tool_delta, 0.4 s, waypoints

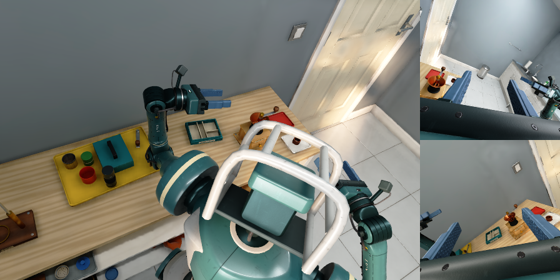R 452 692 475, -25 7 97, 91 36 21, 110. L 117 638 655, 96 10 25, 27 -32 -91, 66. Base. Camera 1129, 10 79 61, 99 -12 0

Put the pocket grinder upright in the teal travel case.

R500500500500500500500 L410425410500495502500
